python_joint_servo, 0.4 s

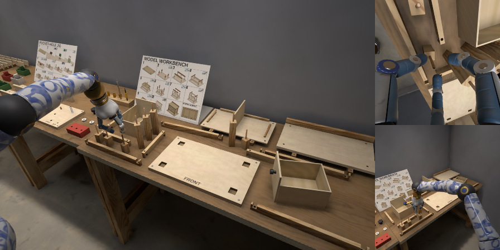R joints -139 -56 -122 71 -56 65 70, 673 -143 126, 23 -10 -97, 57 -79 22, 38, tips 0 -27 147, 24 13 147, -23 13 147. Torso joints 528. Base. Camera -10 -717 697, 77 29 -56, 32 -94 -5
arm.servo_j([-2.418, -0.974, -2.135, 1.240, -0.976, 1.132, 1.226])
arm.gripper.move(0.038)
arm.move_thumb(0.000, -0.027, 0.147)
arm.move_index(0.024, 0.013, 0.147)
arm.move_middle(-0.023, 0.013, 0.147)
torso.move(0.528)
base.move(0.000, 0.000, 0.000)

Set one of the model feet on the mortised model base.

arm.servo_j([-2.415, -0.972, -2.136, 1.245, -0.977, 1.128, 1.227])
arm.gripper.move(0.035)
arm.move_thumb(0.000, -0.018, 0.149)
arm.move_index(0.017, 0.009, 0.148)
arm.move_middle(-0.033, 0.019, 0.147)
